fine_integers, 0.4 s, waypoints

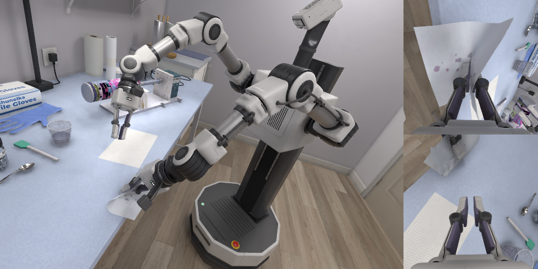R 738 -97 111, 35 55 -76, 93 -13 34, 10. L 756 47 23, 45 -53 -72, 47 -55 69, 1. Camera 931 453 485, -61 -63 -49, -78 58 23
73819,-9729,11145,-20103,-19613,-10125,965,75603,4726,2305,22551,8293,3326,133

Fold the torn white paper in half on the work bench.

77845,-9315,8743,-24166,-13741,-9391,0,79632,126,1883,20879,7638,3922,30
